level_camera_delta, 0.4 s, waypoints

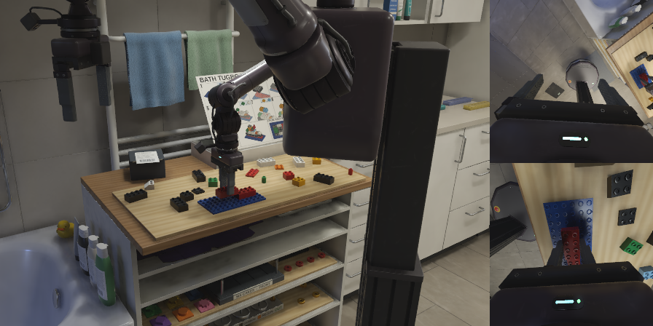R -47 558 1279, 0 100 0, -56 0 83, 30. L -278 193 805, 0 100 0, 21 0 98, 110. Base. Camera 618, 0 35 94, 100 -1 0

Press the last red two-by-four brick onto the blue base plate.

R503517502501499500470 L500500500 B500500500
